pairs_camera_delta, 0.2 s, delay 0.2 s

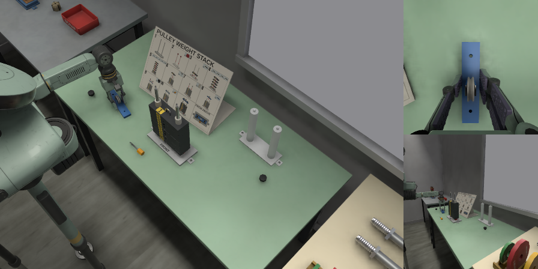R -369 -144 1804, 13 70 70, -84 45 -30, 35. Base. Camera 1418, -1 -57 -82

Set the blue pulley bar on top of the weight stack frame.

position x=+12 y=-17 z=-60 rotation rx=+0.0 ry=-0.3 rz=-0.5 grip=-35 | base forward=+0 left=+0 turn_left=+0.0
